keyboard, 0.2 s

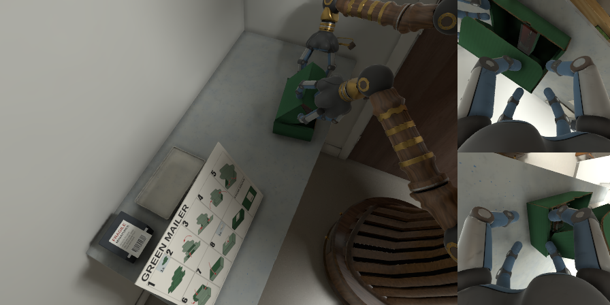R 291 903 873, -21 77 -60, -87 -43 -24, 88, tips 0 -54 179, 54 -1 179, 1 54 179, -54 0 179. L 226 791 636, -36 83 43, 68 55 -48, 77, tips 0 48 179, 48 0 179, 0 -48 179, -48 0 179. Base. Camera 972, -6 86 50, 100 7 0

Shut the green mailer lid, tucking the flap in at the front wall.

R> index -1 1 -1 L> a1 w2 k8 e5 j2 x1 index 0 -2 0
